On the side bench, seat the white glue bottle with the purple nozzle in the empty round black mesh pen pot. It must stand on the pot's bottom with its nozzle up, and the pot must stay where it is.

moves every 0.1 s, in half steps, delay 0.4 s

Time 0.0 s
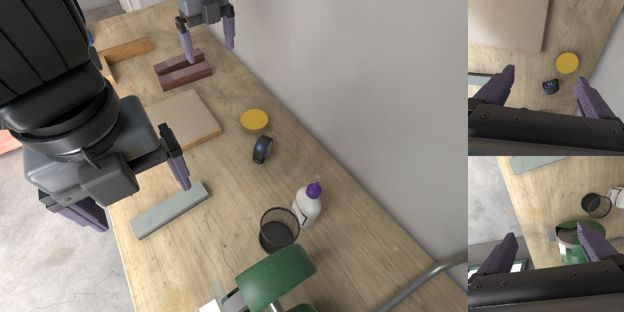C556 R466571278500600500587500549094e393535328 L477587381500600500587500549094e443540464

hold
L505502494
L511506483498500499500
L524514463495500496500
L540522442492502497500
L552526424491502495500
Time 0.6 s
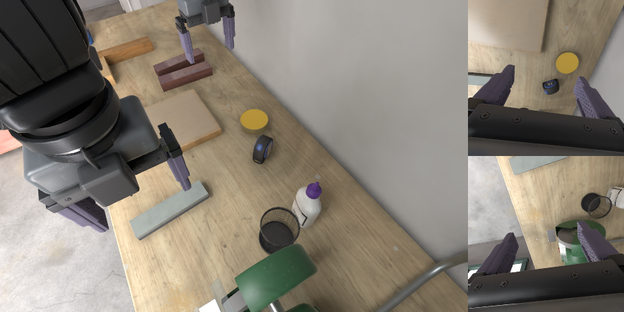C556 R466571278500600500587500549094e393535328 L478588381500600500587500549094e444540464

L556526415489502494500
L560526413489502494500
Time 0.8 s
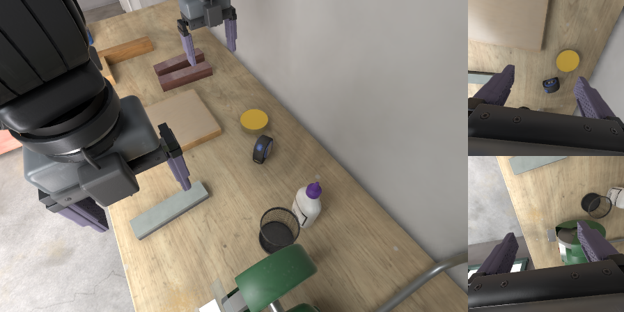C556 R466571278500600500587500549094e393535328 L479588378501600499587500549094e444542463

L560526413489502494500
L562522411489502494500
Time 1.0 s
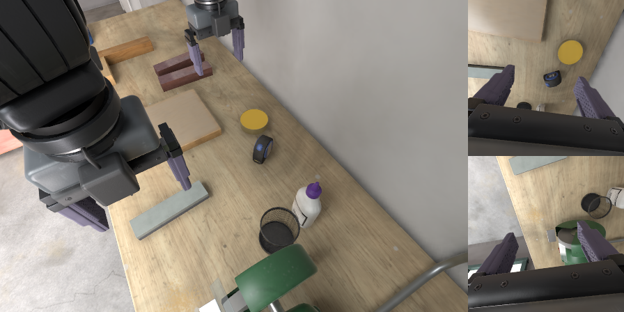C556 R466571278500600500587500549094e393535328 L484591371502600496587500549094e445545457

L563520412488502493470
L563518412488502493500
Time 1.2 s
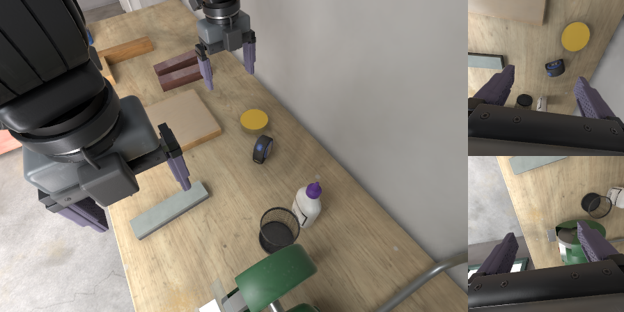C556 R466571278500600500587500549094e393535328 L491594361504600492588500548094e447549448

L564516415489502494500
L565514414489502494500
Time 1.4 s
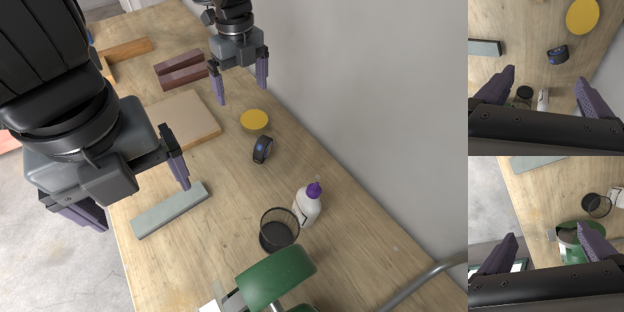C556 R466571278500600500587500549094e393535328 L497597352506599488588500547094e449552439

L565512414488502493500
L562510417489502494500
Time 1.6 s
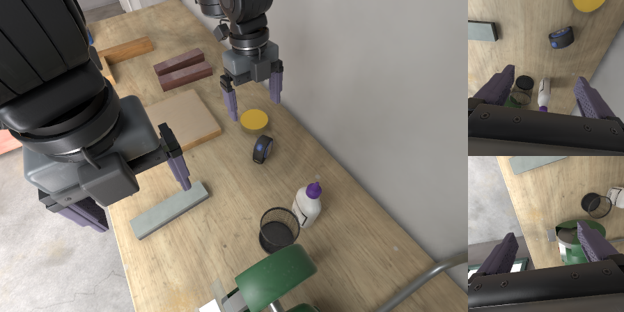C556 R466571278500600500587500549094e393535328 L504599342508598484588500547094e452553430

L560508423489500494500
L548504438492500494500
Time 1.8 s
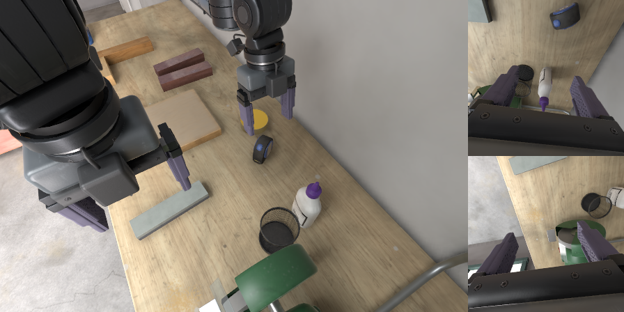C556 R466571278500600500587500549094e393535328 L511601332510598480589500546074e455554421

L531504461495500496500
L516502482
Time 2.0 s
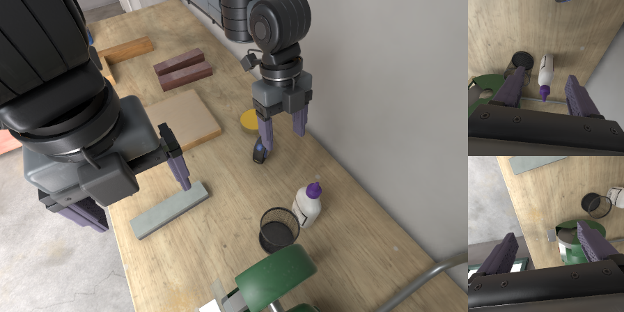C556 R466571278500600500587500549094e393535328 L518603323512596476589500545064e458553412

hold
L500500500
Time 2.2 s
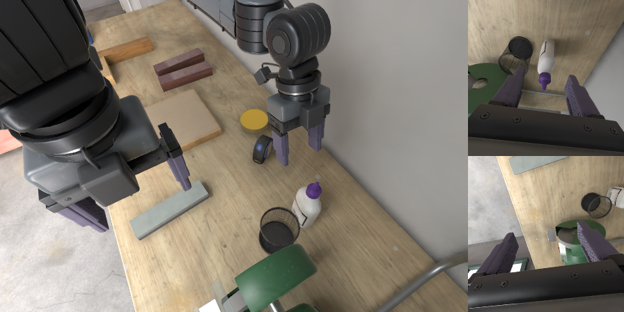C556 R466571278500600500587500549094e393535328 L525603314513595472589500545064e462552404

hold
hold
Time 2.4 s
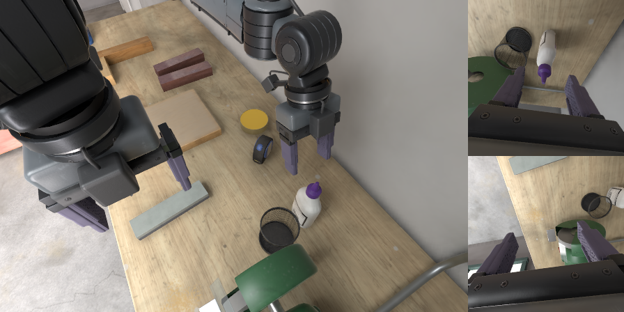C556 R466571278500600500587500549094e393535328 L527604311514595471589500545064e465551400

L502506497
L505516491
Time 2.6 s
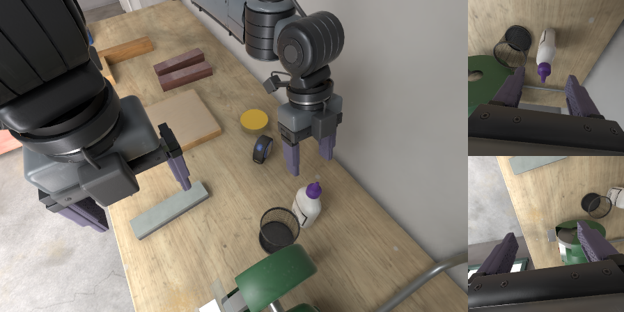C556 R466571278500600500587500549094e393535328 L528604311514595471589500545064e466551399

L508530483498502499500
L512546474
L512552471
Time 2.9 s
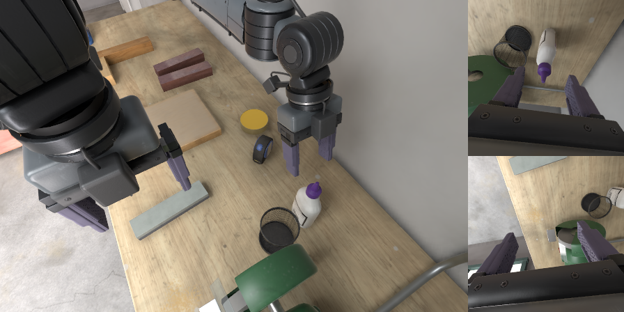C556 R466571278500600500587500549094e393535328 L528604311514595471589500545064e466551399

L511548473500500500460
L510538480500500500460
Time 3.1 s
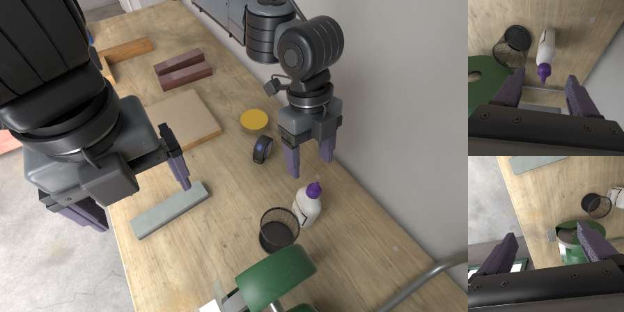C556 R466571278500600500587500549094e393535328 L528605310514595471589500545064e466550398

L508528486500500500460
L505516491
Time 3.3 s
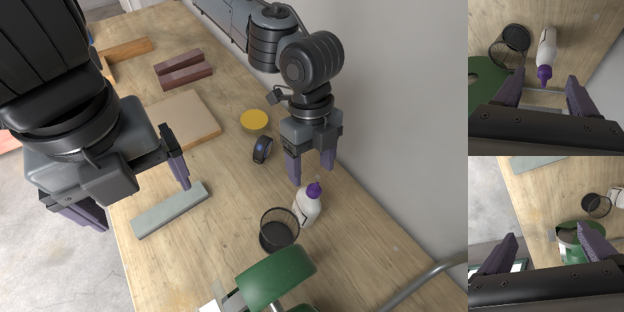C556 R466571278500600500587500549094e393535328 L529610307515595471590500544064e468550396

L501506496500500500466
hold
